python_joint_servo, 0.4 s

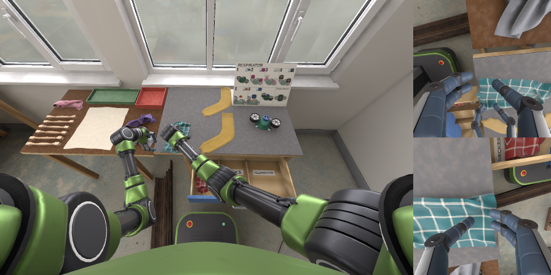R joints -43 32 59 -27 -65 -125, 557 182 794, -6 6 -100, -100 8 6, 26, tips 0 -22 145, 12 21 146, -12 21 147. L joints 23 6 100 33 -73 150, 545 323 827, 5 -22 -97, 98 -18 9, 33, tips 0 26 145, 12 -25 147, -12 -25 146. Torso joints 609. Base. Head 0 57. Camera 103 2 1601, 54 0 -84, 0 -100 0
right.servo_j([-0.757, 0.559, 1.031, -0.475, -1.142, -2.185])
right.gripper.move(0.026)
right.move_thumb(0.000, -0.022, 0.145)
right.move_index(0.012, 0.021, 0.146)
right.move_middle(-0.012, 0.021, 0.147)
left.servo_j([0.402, 0.104, 1.747, 0.579, -1.275, 2.617])
left.gripper.move(0.033)
left.move_thumb(0.000, 0.026, 0.145)
left.move_index(0.012, -0.025, 0.147)
left.move_middle(-0.012, -0.025, 0.146)
torso.move(0.609)
base.move(0.000, 0.000, 0.000)
head.move(0.002, 0.999)

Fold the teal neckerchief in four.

right.servo_j([-0.760, 0.575, 0.975, -0.491, -1.104, -2.160])
right.move_thumb(0.000, -0.023, 0.146)
right.move_index(0.012, 0.021, 0.147)
left.gripper.move(0.034)
left.move_middle(-0.012, -0.025, 0.147)
